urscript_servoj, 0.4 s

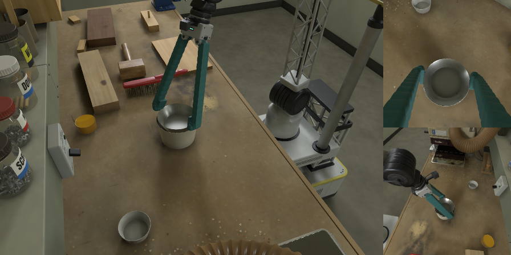R joints -15 -1 105 8 55 161, 716 226 113, 33 20 -92, 52 -85 0, 131. Torso joints 146. Camera 911 955 775, -24 -68 -69, -94 33 0
servoj([-0.2667, -0.0251, 1.8319, 0.1339, 0.9538, 2.8028])
rq_move(79)
set_torso([0.146])

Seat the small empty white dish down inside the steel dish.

rq_move(59)
